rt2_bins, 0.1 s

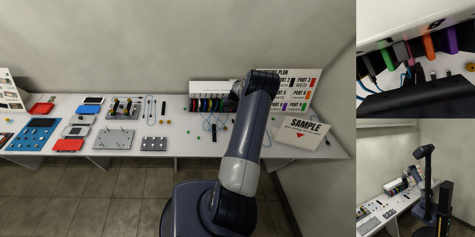R 646 -185 829, 15 0 -99, -2 -100 0, 6. Base. Head 0 52. Camera 16 153 1541, 61 0 -79, 0 -100 0

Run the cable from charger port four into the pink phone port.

0 130 128 128 128 128 128 255 128 128 128 128 128
